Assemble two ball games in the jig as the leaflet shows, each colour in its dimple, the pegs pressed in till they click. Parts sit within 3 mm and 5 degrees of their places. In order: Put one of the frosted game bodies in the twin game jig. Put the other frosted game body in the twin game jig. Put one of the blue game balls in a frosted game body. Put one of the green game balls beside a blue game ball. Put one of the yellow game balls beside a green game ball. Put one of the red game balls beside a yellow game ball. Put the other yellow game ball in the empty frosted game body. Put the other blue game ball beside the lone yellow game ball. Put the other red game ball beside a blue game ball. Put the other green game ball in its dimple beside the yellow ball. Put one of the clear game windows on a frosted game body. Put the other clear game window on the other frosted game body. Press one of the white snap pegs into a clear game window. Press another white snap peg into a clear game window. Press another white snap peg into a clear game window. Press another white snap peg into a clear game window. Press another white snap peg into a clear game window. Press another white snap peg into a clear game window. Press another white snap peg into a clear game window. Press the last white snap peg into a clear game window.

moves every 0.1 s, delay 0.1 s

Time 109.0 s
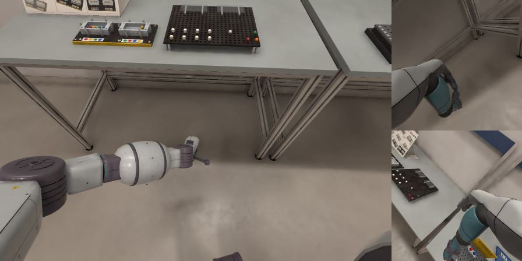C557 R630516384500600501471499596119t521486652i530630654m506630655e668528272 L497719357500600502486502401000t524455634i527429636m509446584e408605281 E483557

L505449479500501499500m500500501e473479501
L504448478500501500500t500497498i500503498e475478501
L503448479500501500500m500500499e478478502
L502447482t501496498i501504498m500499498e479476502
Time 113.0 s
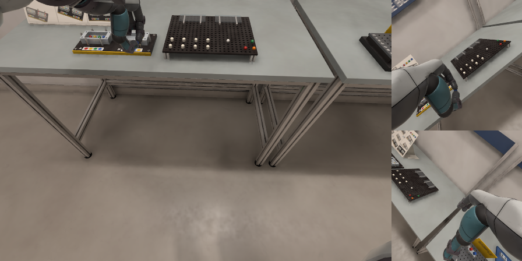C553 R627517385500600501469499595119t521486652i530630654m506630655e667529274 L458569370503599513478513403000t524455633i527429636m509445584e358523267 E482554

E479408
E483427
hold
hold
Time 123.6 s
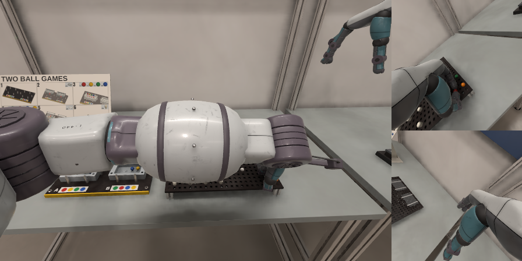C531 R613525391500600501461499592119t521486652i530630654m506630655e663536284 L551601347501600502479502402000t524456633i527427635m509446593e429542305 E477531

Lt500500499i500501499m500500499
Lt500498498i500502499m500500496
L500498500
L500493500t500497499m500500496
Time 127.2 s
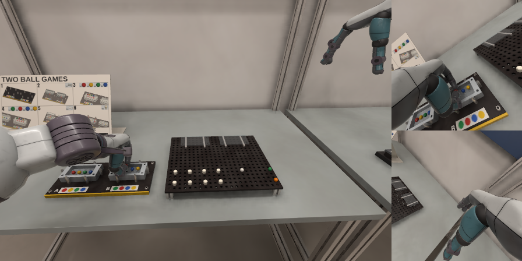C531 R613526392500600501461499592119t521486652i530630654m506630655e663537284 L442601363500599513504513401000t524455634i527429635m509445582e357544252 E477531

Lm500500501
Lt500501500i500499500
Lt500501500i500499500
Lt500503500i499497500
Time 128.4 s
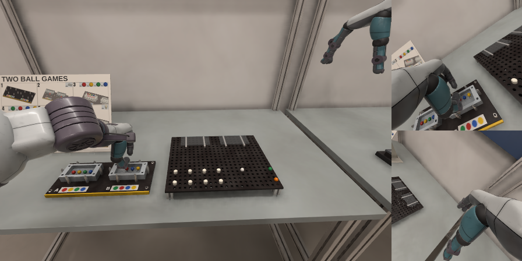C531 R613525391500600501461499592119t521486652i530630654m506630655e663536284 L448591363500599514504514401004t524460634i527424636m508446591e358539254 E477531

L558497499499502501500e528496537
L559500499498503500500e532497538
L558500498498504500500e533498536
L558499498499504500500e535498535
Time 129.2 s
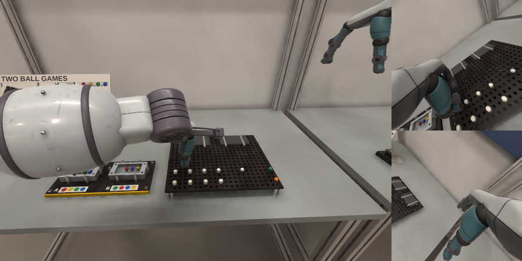C531 R613525391500600501461499592119t521486652i530630654m506630655e663536284 L496590361500600509495509400004t524460634i527424636m508446593e385536283 E477531

L558499499499504500500e543498527
L558499498499504500500e544498525
L558500498499504499500e545500523
L558500498498504499500e546501521
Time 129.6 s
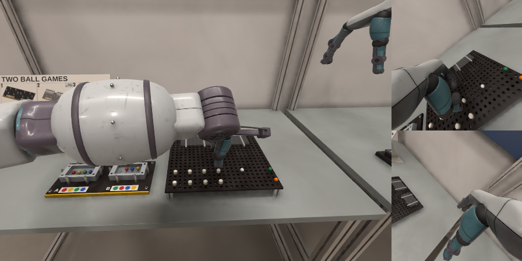C531 R613525391500600501461499592119t521486652i530630654m506630655e663536284 L520591360500600506490506401004t524460634i527424636m508446593e403535295 E477531

L558500499499504500500e550502520
L558500499499504500500e549500517
L557501498499504500500e550502515
L549503498499504500500e543502511
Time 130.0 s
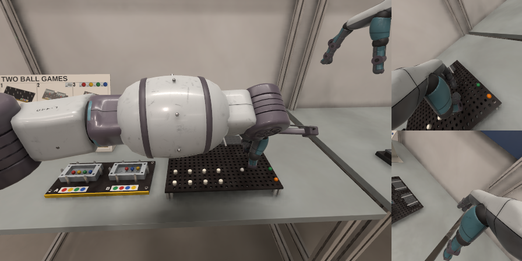C531 R613525391500600501461499592119t521486652i530630654m506630655e663536284 L548590359500600503483503401004t524459634i527424636m508446593e429536305 E477531

L536509498499504499500e531506507
L521512500499503499500
L508514500
L502512500
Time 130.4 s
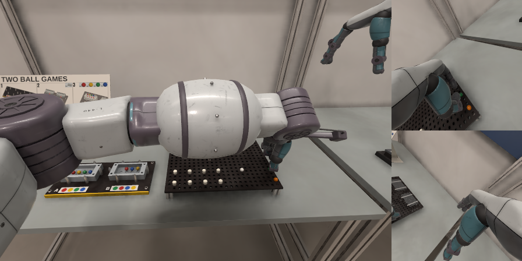C531 R613526391500600501461499592119t521486652i530630654m506630655e663537284 L558594359500600501479501402004t524459634i527424636m508446593e438537307 E477531

L499507500
L500503500
L500501500
hold
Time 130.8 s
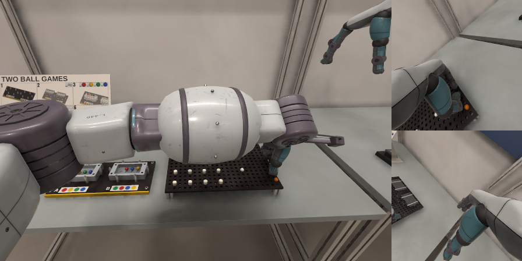C531 R613525391500600501461499592119t521486652i530630654m506630655e663537284 L559597359501600502479502402004t524460634i527424636m508446593e438540307 E477531

hold
L499506500
L499512500
L500513500
L500510500
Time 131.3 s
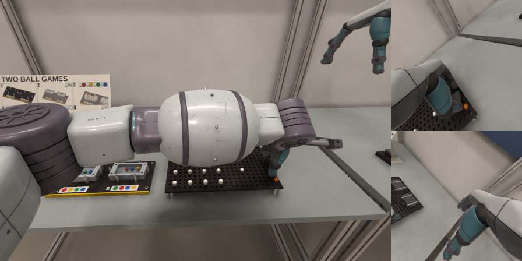C531 R613525391500600501461499592119t521486652i530630654m506630655e663537284 L558600359501600502479502402004t524459634i527424636m508446593e438541307 E477531

hold
hold
Lt500498500i500501500
Lt500495500i500505500
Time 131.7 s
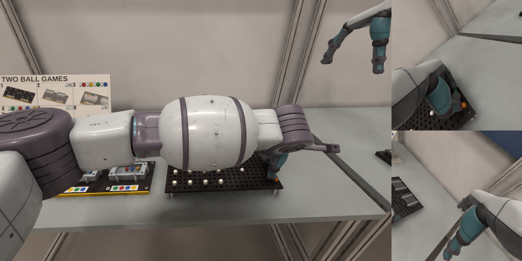C531 R613525391500600501461499592119t521486652i530630654m506630655e663537285 L558602359501600502479502402004t524459634i527424635m508446593e438543307 E477531

hold
Lt500496500i501504501
Lt500501499i500500499
Lt500499498i500502499m500500497
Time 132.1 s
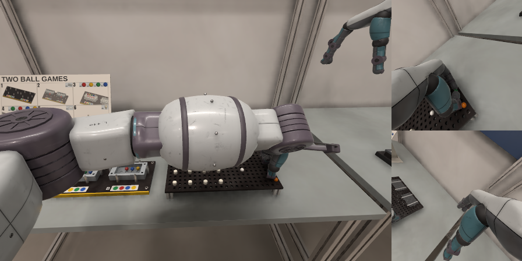C531 R613525391500600501461499592119t521486652i530630654m506630655e663537284 L558602359501600502479502402000t524455634i527428636m508446593e438543307 E477531

Lt500498498m500501496
L500497500
L500493500i500502499m500500496e499492500
L498485500t501497499m500500496
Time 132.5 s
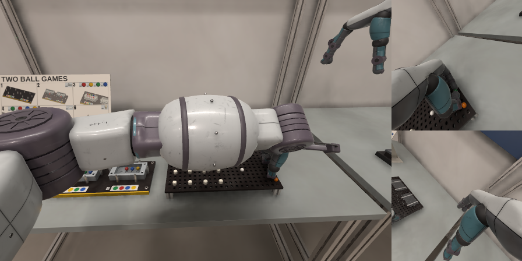C531 R613525391500600501461499592119t521486652i530630654m506630655e663537284 L558601359501600502479502402000t524456633i527428635m508447589e438543307 E477531

L493480500m500500496
L479481501m500500496
L463486502m500500496e465492492
L450493502501501500500i500503499m500499497e454495488
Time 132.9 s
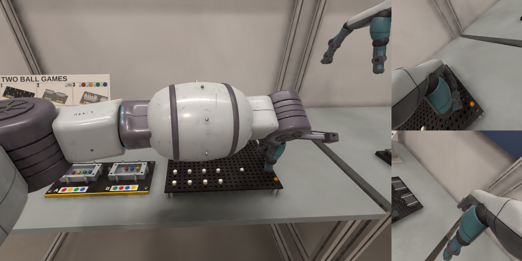C531 R613525391500600501461499592119t521486652i530630654m506630655e662537284 L552594359501600502479502402000t524455633i527428635m508446584e434539306 E477531

L445498502501502500500m500499498e447499484
L443501502501502499500e447502481
L443500502501502499500e447502478
L444500501501503500500e450502476
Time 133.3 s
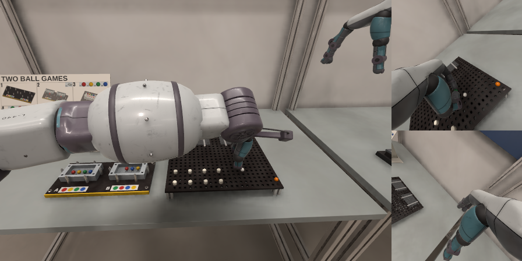C531 R613525391500600501461499592119t521486652i530630654m506630655e663537284 L530593360502600504477505403000t524455633i527429635m508445581e413538300 E477531

L444500501501503500500e450502473
L444500502501502500500e452502471
L444501502501502499500e456502470
L444500502501503499500e456502467
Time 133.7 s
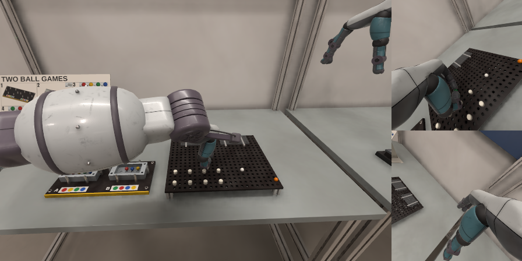C531 R613525391500600501461499592119t521486652i530630654m506630655e663537285 L506593361502600507473507404000t524455633i527429635m508445581e392539289 E477531

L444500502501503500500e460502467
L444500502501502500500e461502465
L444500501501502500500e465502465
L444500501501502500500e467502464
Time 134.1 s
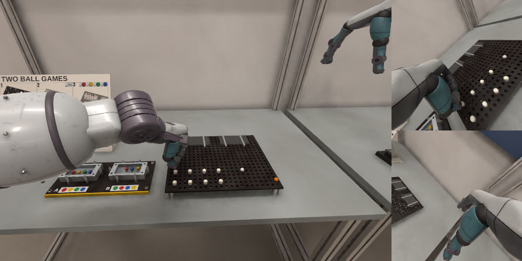C531 R613525391500600501461499592119t521486652i530630654m506630655e663537284 L483593362503600509470509405000t524455633i527429635m508445581e375540275 E477531

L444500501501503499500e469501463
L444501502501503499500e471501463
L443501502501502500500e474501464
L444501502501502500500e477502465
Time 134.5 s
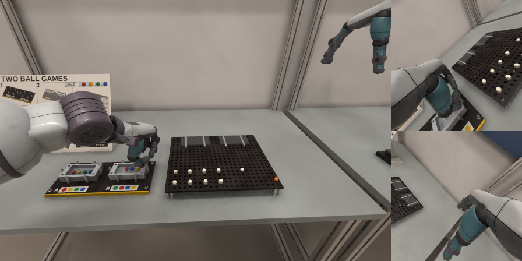C531 R613525391500600501461499592119t521486652i530630654m506630655e663537284 L457593362504599511466511407000t524455633i527429635m508445581e359540255 E477531

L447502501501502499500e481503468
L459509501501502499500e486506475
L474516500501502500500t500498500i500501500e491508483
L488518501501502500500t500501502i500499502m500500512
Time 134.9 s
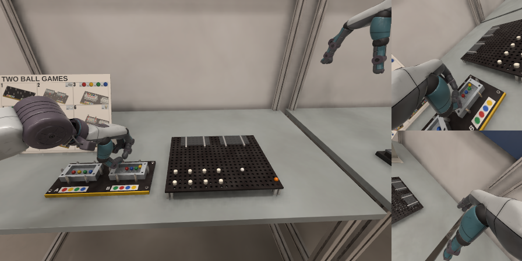C531 R613525391500600501461499592119t521486652i530630654m506630655e663537285 L440596363505599512463513408000t525453632i528431634m508445581e352543245 E477531

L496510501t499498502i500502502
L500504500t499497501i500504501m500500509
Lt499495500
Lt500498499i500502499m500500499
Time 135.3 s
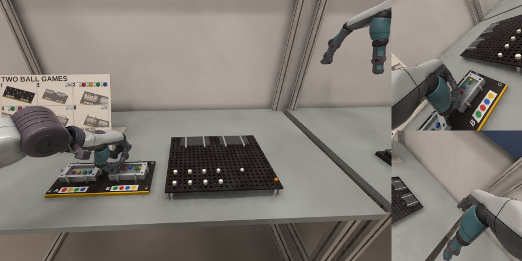C531 R613526391500600501461499592119t521486652i530630654m506630655e663537284 L438599363506599513462514409000t524451634i527433636m509446593e352544243 E477531

Lt501497498i501503498m500500496
Lm500500497
L500497500t500501501i500499501
L500491500t497514507i497486507m500500501
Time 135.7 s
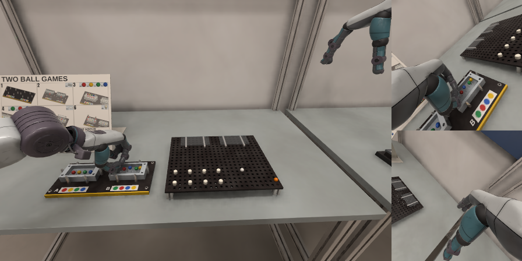C531 R613526391500600501461499592119t521486652i530630654m506630655e663537284 L438599363506599513462514409000t524450633i528434635m509446590e352544244 E477531

L500490500t498523509i495473510m500500503
L500493500t496528509i495472508
L500495500t497521506i497481504
L500494500
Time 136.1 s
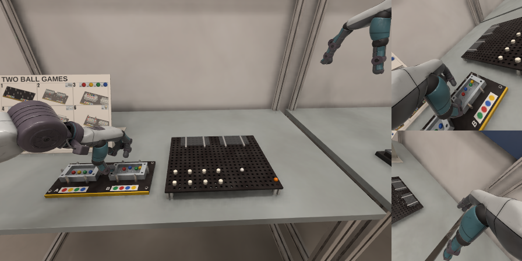C531 R613525391500600501461499592119t521486652i530630654m506630655e663537284 L438596363506599513462514409030t521476643i523406646m509446592e352543244 E477531

L502494499499496500500
L504495498497488499500
L505496497497483499500t502500500
L506497497497481500500t503500500e505493510
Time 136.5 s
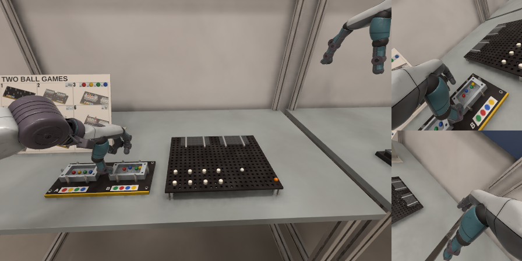C531 R613525391500600501461499592119t521486652i530630654m506630655e663537284 L439593363505599511472512405039t519483645i522401647m509446592e352542244 E477531

L506497497497481500500e507492513
L506498497496481500500e508494514
L506499496496482499500e509496515
L507499497497482500500
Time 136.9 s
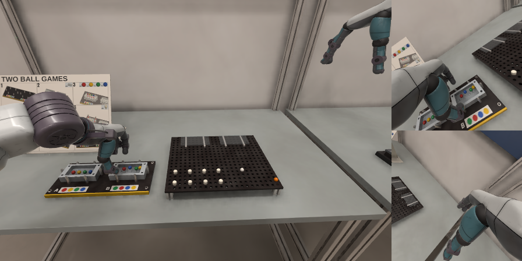C531 R613526391500600501461499592119t521486652i530630654m506630655e663537284 L442593361504600507499507400039t522483645i522401647m509446592e355540249 E477531

L506501496496482500500
L507499497496482500500
L506500496496481500500
L507500496496481500500e515494520
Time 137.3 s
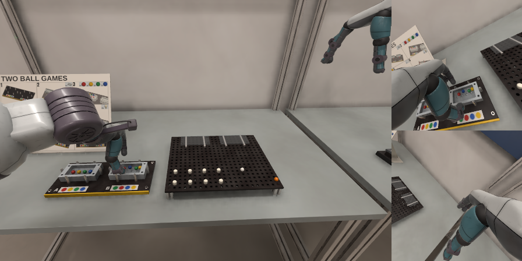C531 R613525391500600501461499592119t521486652i530630654m506630655e663536284 L444592359504600503526502403039t522483645i522401647m509446592e359539255 E477531

L506501496496482500500e515493519
L507501497496482500500e514495519
L506504497496482500500e516499520
L504504498496482500500e516499519
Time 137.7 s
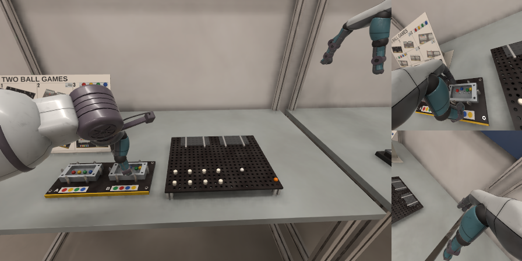C531 R613526391500600501461499592119t521486652i530630654m506630655e663537284 L447593357505600499553496415039t522483645i522401647m509446592e365537264 E477531

L502503499496481500500
L501504500496481500500
L501503501497487500500
L500503501498494500500
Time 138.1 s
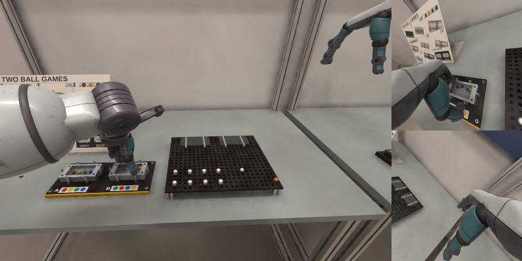C531 R613526391500600501461499592119t521486652i530630654m506630655e663537284 L447595357507600495572492431039t522483645i522401647m509446592e371538270 E477531

L500502500
hold
hold
L500500500
hold
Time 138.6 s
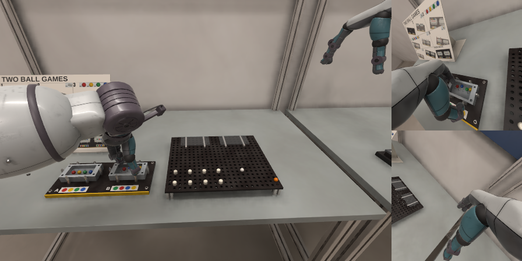C531 R613526392500600501461499592119t521486652i530630654m506630655e663537284 L447595357507600495573491433039t522483645i522401647m509446592e371539271 E477531

L499503500500497500500
L499507501499493501500
L500509502499492501500
L502507501
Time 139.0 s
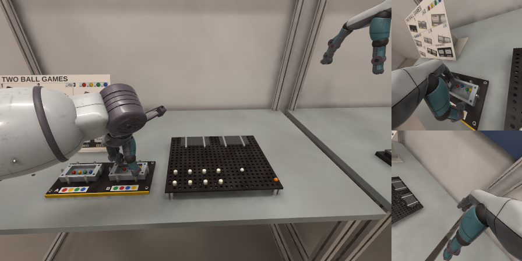C531 R613525392500600501461499592119t521486652i530630654m506630655e663537285 L447597357507600495577491437039t522483645i522401647m509446592e372539272 E477531

L503504499
L503502497e501498501
L504501497e501497501
L505501497
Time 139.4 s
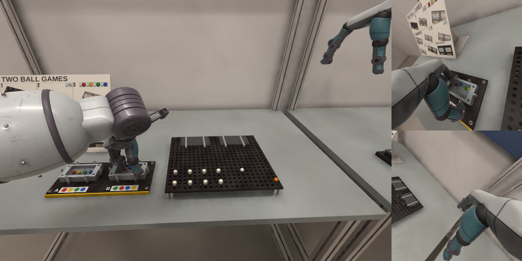C531 R613526391500600501461499592119t521486652i530630654m506630655e663537284 L448599357507600495579491439039t522483645i522401647m509446592e373540273 E477531

L505500497
L505500496
L503498498
L500496500
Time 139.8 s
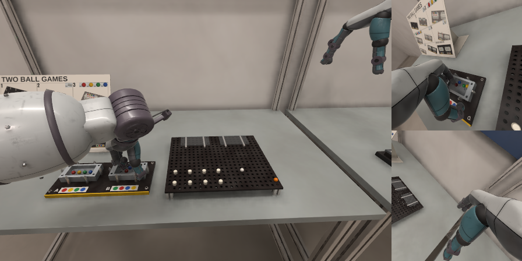C531 R613526392500600501461499592119t521486652i530630654m506630655e663537284 L450599355507600495579492439039t522483645i522401647m509446592e374540274 E477531

L500494504500505500500
L503495508500512500500
L504497508500513500500
hold
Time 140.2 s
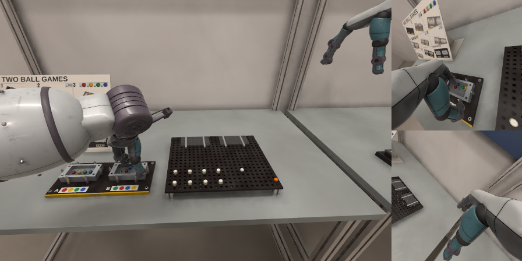C531 R613526392500600501461499592119t521486652i530630654m506630655e663537285 L451597357506600494572492431039t522483645i522401647m509446592e374539274 E477531

L501500501
hold
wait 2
L499502499500504500500
L498504499501507499500e492499492
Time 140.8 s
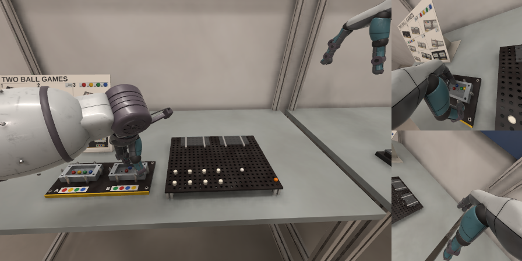C531 R613526392500600501461499592119t521486652i530630654m506630655e663537284 L451597358506600494570492429039t522483645i522401647m509446592e373539273 E477531

L498504498501506499500
L500502498
L502502498
L503502498
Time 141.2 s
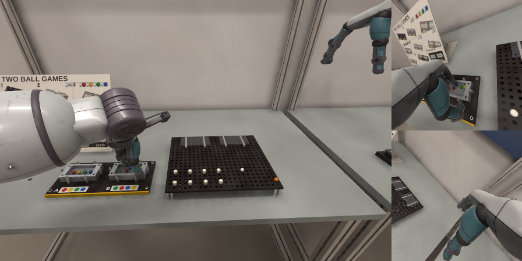C531 R613525391500600501461499592119t521486652i530630654m506630655e663537285 L451598357506600494564492424039t522483645i522401647m509446592e371539271 E477531

L504502496
L505501495
L505500494
L504499495
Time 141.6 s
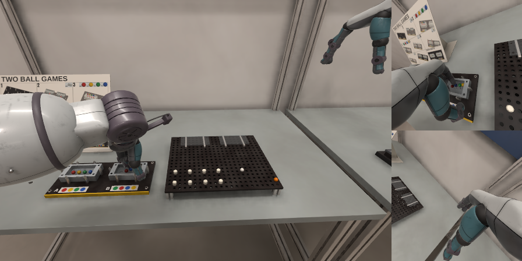C531 R613525391500600501461499592119t521486652i530630654m506630655e663537284 L453599356506600494564492424039t522483645i522401647m509446592e371540271 E477531

L502497497
L500495500499501500500
L499493500499507500500
L499492499499512499500
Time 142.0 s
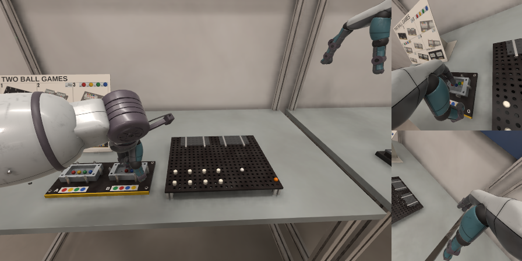C531 R613525391500600501461499592119t521486652i530630654m506630655e663537284 L453597354506600494564491424039t522483645i522401647m509446592e371539271 E477531

L499494498499509499500
hold
hold
hold
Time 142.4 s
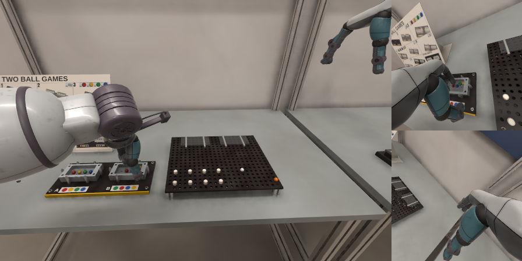C531 R613525391500600501461499592119t521486652i530630654m506630655e663537285 L453595354506599492555490417039t522483645i522401647m509446592e369539269 E477531

hold
L497500499500508500500e494497493
L496499498500515500500
L494499497499518500500
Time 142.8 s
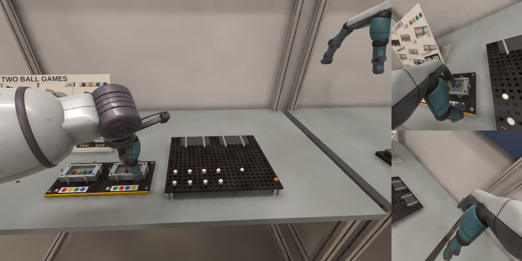C531 R613526391500600501461499592119t521486652i530630654m506630655e663537284 L453595354506599491551490415039t522483645i522401647m509446592e368538268 E477531

L495500497499519499500
L495499498500519499500
L495499499500519499500e489500485
L494499499500518499500e490499486
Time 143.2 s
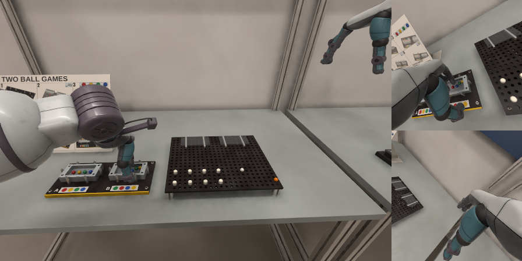C531 R613526391500600501461499592119t521486652i530630654m506630655e663537284 L451595353503599489527489404039t522483645i522401647m509446592e364539262 E477531

L494499500500518500500e490500487
L494499500499518500500e492502489
L495499501499518499500e493502490
L495499501500518499500
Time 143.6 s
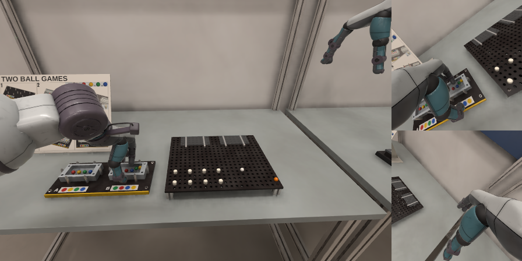C531 R613525391500600501461499592119t521486652i530630654m506630655e663537284 L448594352499599488500488401039t522483645i522401647m509446592e360538257 E477531

L495500501500519499500
L495499502500519500500
L495500502499518500500
L495500502499518500500
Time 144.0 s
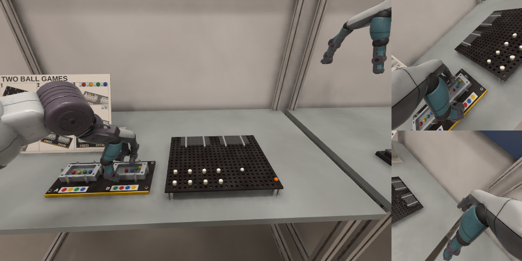C531 R613525391500600501461499592119t521486652i530630654m506630655e663537284 L446594353496599488473488404039t522483645i522401647m509446592e358540254 E477531

L496500503499518499500e498501497
L496500503500518500500
L496499504500518500500
L496500504499518500500
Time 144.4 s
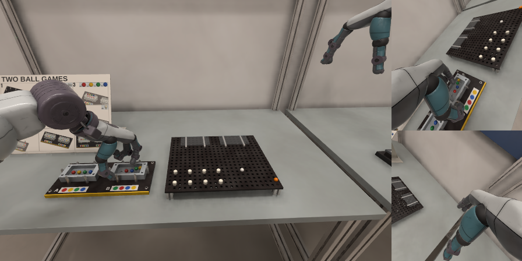C531 R613525391500600501461499592119t521486652i530630654m506630655e663537284 L444594354493599489449487415039t522483645i522401647m509446592e357541253 E477531

L496500504499518500500
L497501504499519500500
L498500505500519500500
L498500505500518500500e506502509
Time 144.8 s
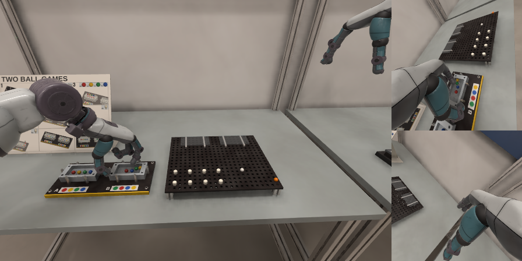C531 R613526391500600501461499592119t521486652i530630654m506630655e663537284 L443594356490599491428486432039t522483645i522401647m509446592e359544255 E477531

L498500505499518501500
L498500505499518501500
L499501506500518501500
L499501506500518501500
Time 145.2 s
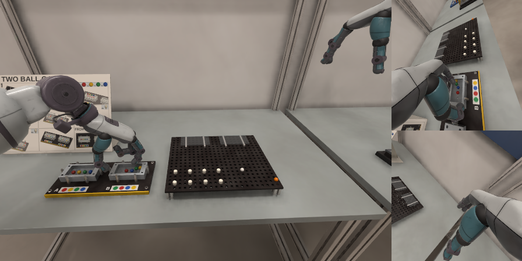C531 R613525391500600501461499592119t521486652i530630654m506630655e663537284 L442594358487599493413486453039t522483645i522401647m509446592e362545260 E477531

L500501506499518501500
L500501506499518500500e511501513
L500500506500519500500
L500500506500519501500
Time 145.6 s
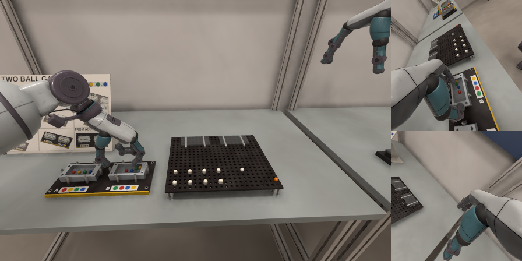C531 R613525391500600501461499592119t521486652i530630654m506630655e663537284 L442594361486599497404485478039t522483645i522401647m509446592e366547265 E477531

L501501506500518501500
L502501506499518501500
L502501506499518502500
L503501506500518502500e516496517
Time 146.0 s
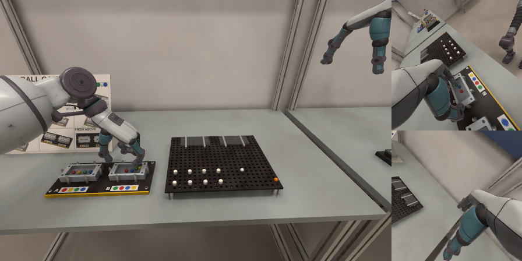C531 R613526391500600501461499592119t521486652i530630654m506630655e663537284 L442595363485599501401485505039t522483645i522401647m509446593e371548271 E477531

L503500506500518501500e515495515
L503500505500518501500
L503501505500517501500
L503501503500511501500
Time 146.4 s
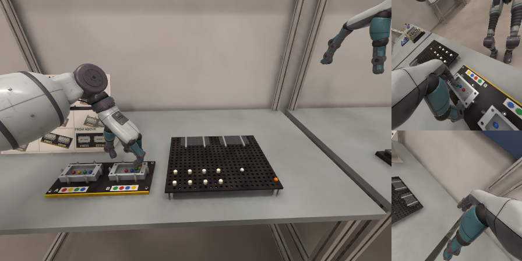C531 R613525391500600501461499592119t521486652i530630654m506630655e663537284 L443595366484599506406483531039t522483645i522401647m509446592e378547277 E477531

hold
hold
hold
L501503501500503500500
